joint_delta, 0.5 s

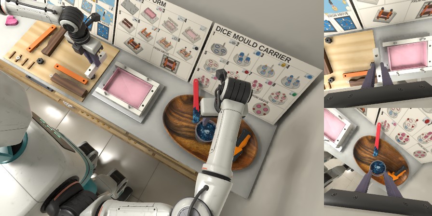R joints 129 47 -126 77 -65 91 -17, 515 -363 212, 0 -1 -100, 63 -78 0, 45. L joints 115 40 -110 106 108 -83 71, 439 176 134, 0 1 -100, 17 -99 -1, 19. Torso joints 381. Base. Camera 238 -361 962, 25 21 -94, 64 -77 0

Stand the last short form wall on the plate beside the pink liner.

R500501500499501500499500 L480425504471502529542481 B500500500
